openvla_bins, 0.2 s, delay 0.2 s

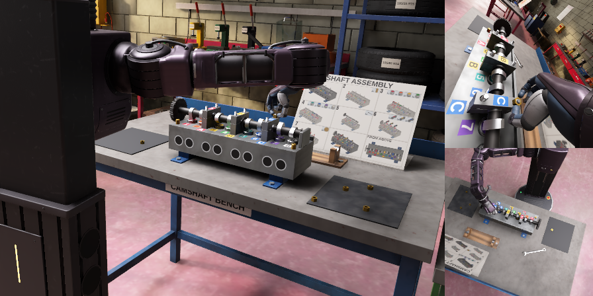R 159 -92 1231, -6 95 31, -48 -30 82, 10, tips 15 23 91, 15 55 92, 6 36 62, -8 34 56, -18 32 50. Base. Camera 445, 5 -95 -31

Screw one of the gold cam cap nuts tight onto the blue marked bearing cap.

128 128 128 128 119 126 31 128 128 128 128 128 128 128 128 128 128 128 128 128 128 128 128 128 128
